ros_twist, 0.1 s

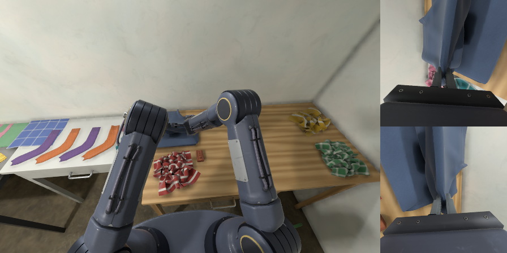R 661 -63 915, 67 0 -74, 74 0 67, 10. L 662 141 914, 67 0 -74, -74 0 -67, 9. Base. Head -6 49. Camera 68 -8 1598, 65 -6 -76, -10 -100 0

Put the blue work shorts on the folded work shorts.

right_twist: {linear: {x: -0.053, y: -0.001, z: -0.051}, angular: {x: 0.00, y: 0.00, z: 0.00}}
right_gripper: {position: 0.006}
left_twist: {linear: {x: -0.044, y: -0.001, z: -0.050}, angular: {x: 0.00, y: 0.00, z: 0.00}}
left_gripper: {position: 0.004}
cmd_vel: {linear: {x: 0.000, y: 0.000}, angular: {z: 0.00}}
head: {pan: 0.00, tilt: 0.00}
